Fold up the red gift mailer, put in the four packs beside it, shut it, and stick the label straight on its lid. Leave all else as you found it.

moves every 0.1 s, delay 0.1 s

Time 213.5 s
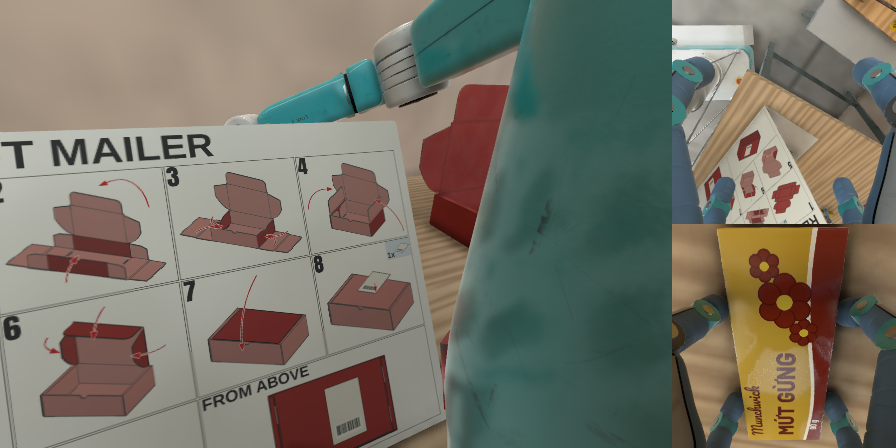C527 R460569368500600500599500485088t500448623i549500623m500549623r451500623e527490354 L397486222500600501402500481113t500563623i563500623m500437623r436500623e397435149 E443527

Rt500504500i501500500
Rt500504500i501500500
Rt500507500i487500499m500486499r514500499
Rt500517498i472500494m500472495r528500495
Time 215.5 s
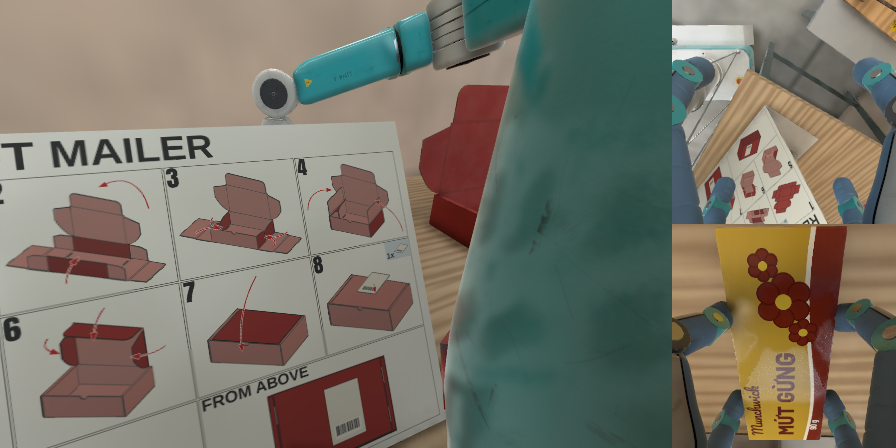C527 R480552361500600500588500453080t500453623i545500623m500546623r454500623e549475358 L397486222500600501402500481113t500563623i563500623m500437623r436500623e397436149 E443527

R543486488500519500500
R543487490499519500500
R542488492499519500500
R541490494500520500500
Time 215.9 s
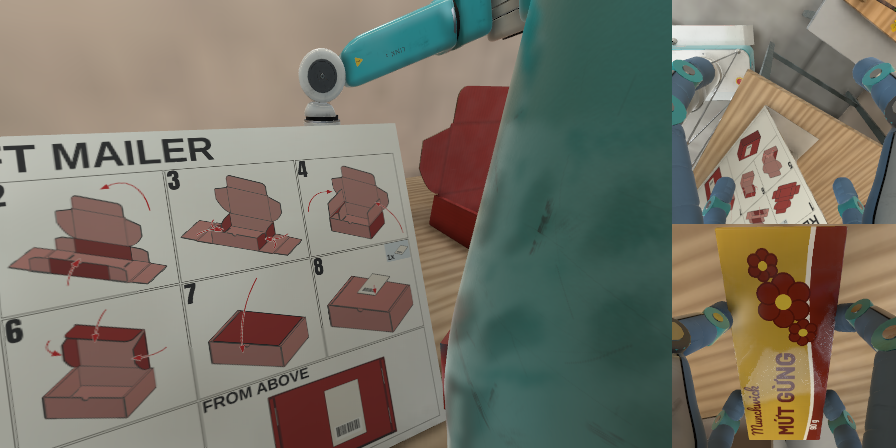C527 R498546357500600500571500430080t500453623i545500623m500546623r454500623e566465354 L397486222500600501402500481113t500563623i563500623m500437623r436500623e397436149 E443527

R542492495500520500500
R542493496499519500500
R543494496499519500500
R543494497500519500500
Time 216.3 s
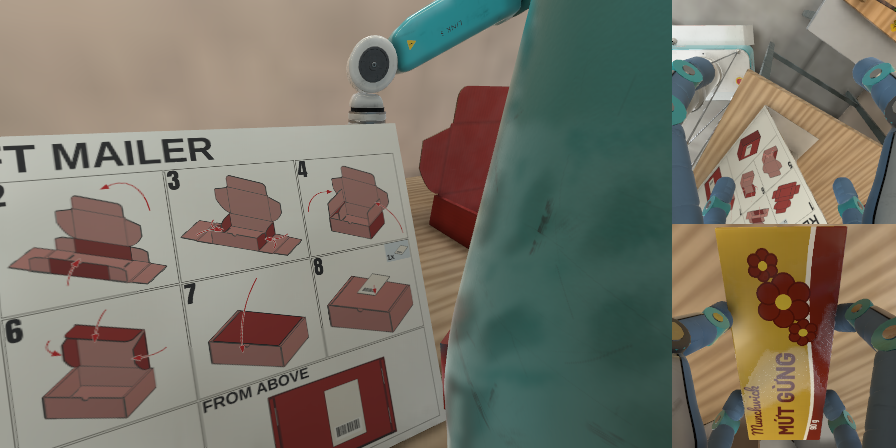C527 R516544355500600500548500412080t500453623i545500623m500546623r454500623e579454346 L397486222500600501402500481113t500563623i563500623m500437623r436500623e397436149 E443527

R543494499500519500500
R543495501500519500500
R543496503499519500500
R544497506500518499500
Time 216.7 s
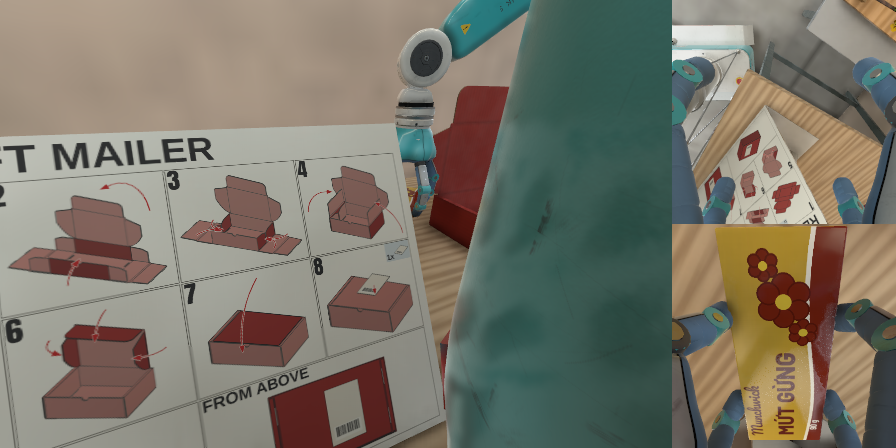C527 R535542355500600500521500402080t500453623i545500623m500546623r454500623e588443336 L397486222500600501402500481113t500563623i563500623m500437623r436500623e397436149 E443527

R548497511500517499500
R552498515500515500500e512484478
R553499519500514500500e511489481
R551500521500514500500e508494487
